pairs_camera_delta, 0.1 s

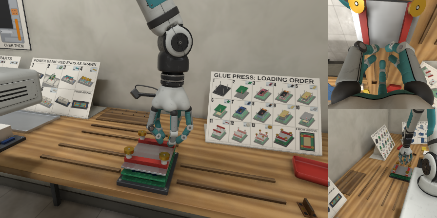R 14 80 525, -4 95 32, 90 -10 43, 34, tips 0 -25 146, 24 -8 147, 15 20 146, -15 21 147, -24 -7 146. Base. Camera 361, 4 -95 -32

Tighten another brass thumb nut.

position x=+3 y=-4 z=+12 rotation rx=+1.2 ry=-25.3 rz=-8.5 grip=-1 thumb thumb_x=+0 thumb_y=+0 thumb_z=+0 index index_x=+0 index_y=+0 index_z=+0 middle middle_x=+0 middle_y=+0 middle_z=+0 ring ring_x=+1 ring_y=+0 ring_z=+0 little little_x=+0 little_y=+0 little_z=+0
